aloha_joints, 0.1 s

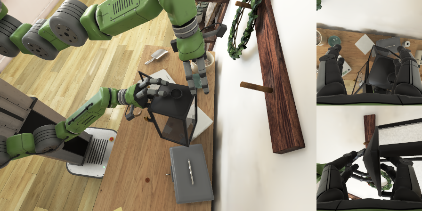R joints -35 4 45 66 79 42 64, 691 49 442, 94 -6 34, 34 -1 -94, 52, tips 18 -36 147, 18 32 146, -18 35 146, -18 -37 147. L joints -5 91 14 13 144 117 -122, 785 123 474, 38 -9 -92, 1 -99 10, 126, tips 18 74 147, 18 -74 147, -18 -74 147, -18 74 147. Torso joints 786. Camera 713 -211 874, -10 45 -89, 99 13 -4
[-0.085, 1.597, 0.242, 0.228, 2.514, 2.049, -2.130, 1.00, 0.018, 0.074, 0.147, 0.018, -0.074, 0.147, -0.018, -0.074, 0.147, -0.018, 0.074, 0.147, -0.616, 0.075, 0.778, 1.160, 1.377, 0.738, 1.120, 0.41, 0.018, -0.036, 0.147, 0.018, 0.032, 0.146, -0.018, 0.035, 0.146, -0.018, -0.037, 0.147, 0.786]

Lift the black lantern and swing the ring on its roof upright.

[-0.086, 1.590, 0.251, 0.227, 2.512, 2.053, -2.132, 1.00, 0.018, 0.074, 0.147, 0.018, -0.074, 0.147, -0.018, -0.074, 0.147, -0.018, 0.074, 0.147, -0.617, 0.075, 0.777, 1.161, 1.375, 0.738, 1.123, 0.39, 0.018, -0.036, 0.147, 0.018, 0.029, 0.146, -0.018, 0.029, 0.145, -0.018, -0.036, 0.146, 0.786]
